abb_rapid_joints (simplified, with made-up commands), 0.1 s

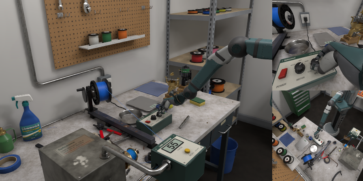R joints -34 81 66 -15 57, 650 448 877, 3 63 -77, 99 -13 -7, 13, tips 17 26 124, 16 63 125, 7 45 63. Torso joints 811. Base. Camera -544 971 1546, 88 -28 -37, -31 -95 -3
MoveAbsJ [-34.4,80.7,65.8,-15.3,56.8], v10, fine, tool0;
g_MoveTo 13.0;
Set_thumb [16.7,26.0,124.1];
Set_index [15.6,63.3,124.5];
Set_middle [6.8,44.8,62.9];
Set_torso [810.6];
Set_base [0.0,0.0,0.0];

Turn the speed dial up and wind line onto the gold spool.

MoveAbsJ [-34.5,80.8,65.3,-14.5,56.8], v40, fine, tool0;
g_MoveTo 0.0;
Set_thumb [20.7,63.0,107.1];
Set_index [20.6,36.2,112.5];
Set_middle [6.8,44.9,62.9];
